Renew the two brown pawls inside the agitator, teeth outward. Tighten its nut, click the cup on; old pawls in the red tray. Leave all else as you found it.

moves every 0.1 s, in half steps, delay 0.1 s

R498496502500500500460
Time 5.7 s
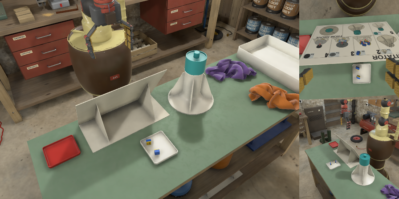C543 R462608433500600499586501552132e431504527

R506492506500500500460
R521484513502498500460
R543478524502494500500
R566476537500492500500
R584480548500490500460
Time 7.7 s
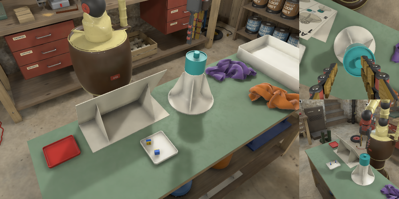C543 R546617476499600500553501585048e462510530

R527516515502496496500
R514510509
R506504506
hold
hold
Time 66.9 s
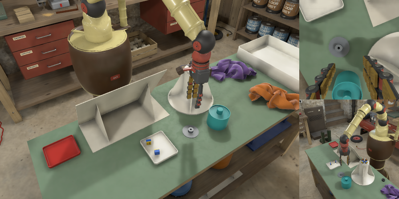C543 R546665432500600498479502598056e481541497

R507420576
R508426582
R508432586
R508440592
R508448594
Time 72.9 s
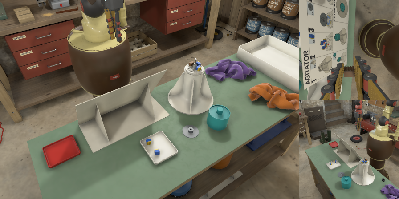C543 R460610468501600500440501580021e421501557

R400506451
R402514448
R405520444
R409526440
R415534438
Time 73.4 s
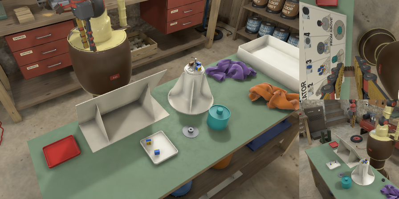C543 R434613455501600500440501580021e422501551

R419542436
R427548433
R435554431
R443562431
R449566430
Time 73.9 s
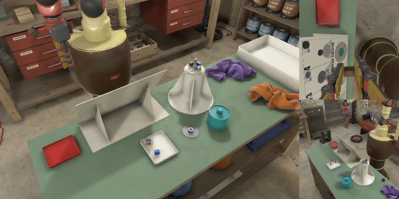C543 R415627437500600500440500580021e420505530

R457572432
R465574432
R471578433
R477580435
R485584437
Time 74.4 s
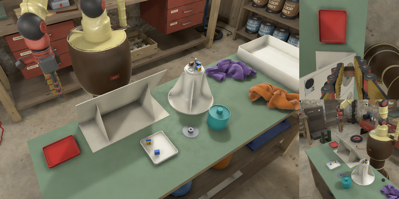C543 R404647418500600501440499580021e415516505

R489586436
R493586436
R497586436
R503588440
R505586444
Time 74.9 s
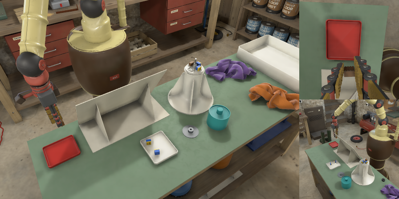C543 R402671400500600501440499580021e413532483

R508576450
R508564458
R509550470
R507538478
R503524486
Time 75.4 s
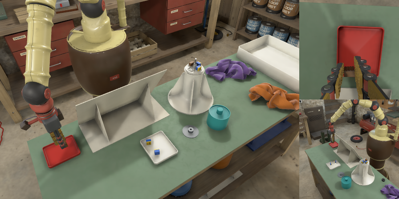C543 R404690388500600500440500580021e413551467

R502514492
R502504498
R502500502
hold
hold
hold
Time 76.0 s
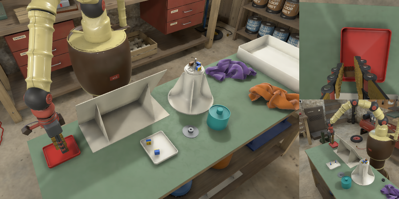C543 R404692387500600499440500580021e413553466

hold
R502496504
R504496506
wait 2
Re501504484
hold
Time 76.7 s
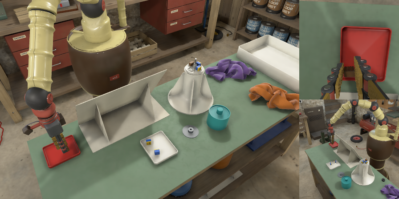C543 R405692387500600500440500580021e413553466

hold
R492504498
R482514497
R480524497
R486528497
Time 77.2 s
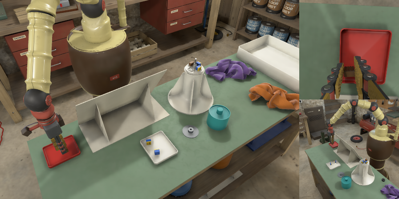C543 R402695386500600500440500580021e411556464

R494524500
R498518502
R500512502
R500508502500502500514
hold
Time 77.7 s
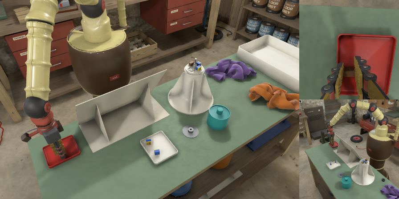C543 R401701386500600500440500580021e410559462

hold
R502496504
hold
hold
hold
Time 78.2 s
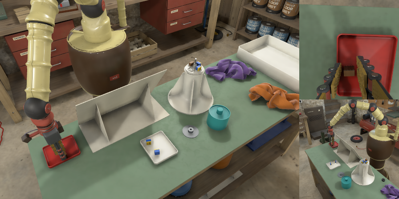C543 R401702386500600500440500580035e410560462

hold
R500482502
R502468500500498500500
R507460484498496500500
R519464467500492500500
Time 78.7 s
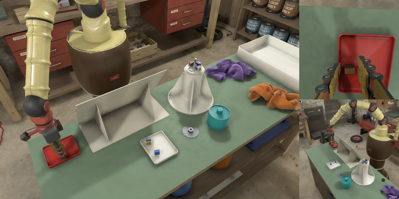C543 R401698385500600500440500580035e411558463

R542464452500484500500
R566464449500478500500
R586466460500474500500
R595470476500470500500
R602478489500468500500
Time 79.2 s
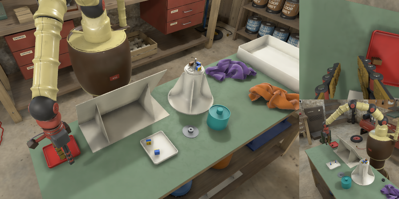C543 R420689372499600500424499565035e421559460

R604482495498466500500
R604488503498464498500
R603492511500464498500
R603494517500464498500
R603496521500464498500
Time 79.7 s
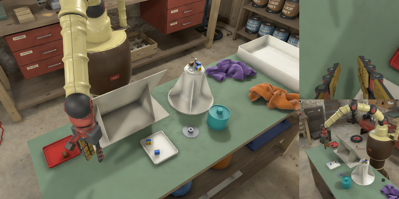C543 R445687372499600500408499539035e433559460

R601498527500464500500
R600500533500466500500
R598502540500466498500
R596502546500466498500
R590504552500468498500
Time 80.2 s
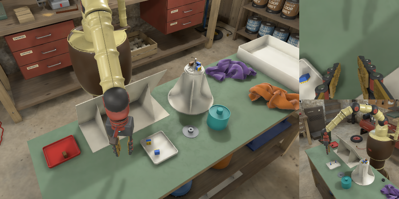C543 R473688380499600500400499507035e448558464

R583506556500470498500
R567506557500476498500
R553506554500480500500
R534506544500486500500
R522504537500490498500
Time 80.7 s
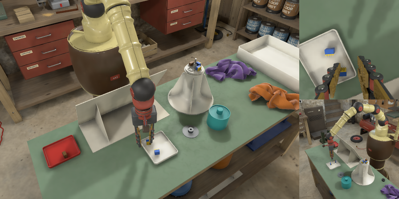C543 R492690394499600499401499483035e459555470

R511502528502494498500
R505498518
R500498508500498500500
hold
hold
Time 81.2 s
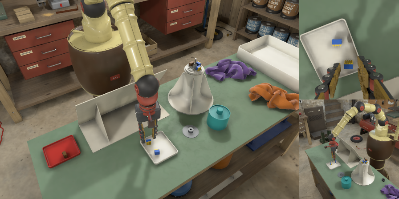C543 R495691399500600499402499479035e461553473

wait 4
R498496500
hold
hold
hold
R498514504500504500500
R498530506500508500500
R500540506
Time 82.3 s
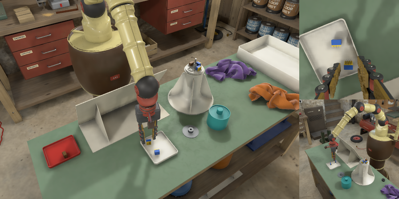C543 R495694399499600499402499481035e461554473

R500534502500504498500
R498526502
R498514502
R498504502
hold
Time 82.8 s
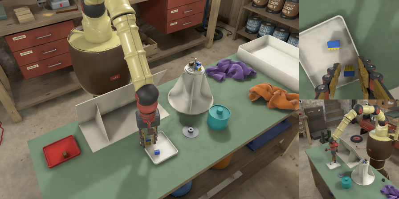C543 R495702400500600500401500483035e462560470

hold
R498498502500500500465
hold
hold
hold
hold
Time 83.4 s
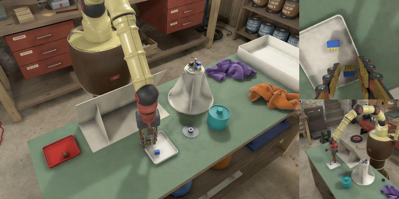C543 R495702400500600500401500483033e462560470

hold
hold
hold
hold
hold
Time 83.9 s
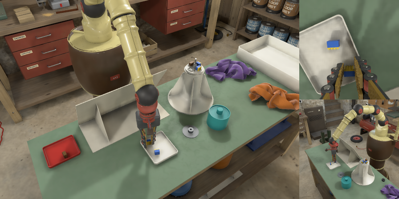C543 R495702400500600500401500483021e462560470

hold
hold
R498480502
R500462500
R506446498500504500500
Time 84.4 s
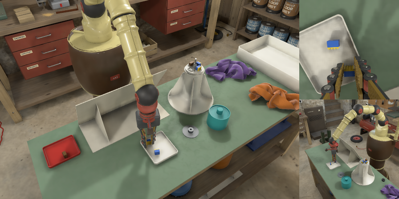C543 R495701400500600500401500483021e462559471

R512440499500508500500
R524426505500514500500
R537410512500522500500
R543404526500528502500
R548406540502530502500
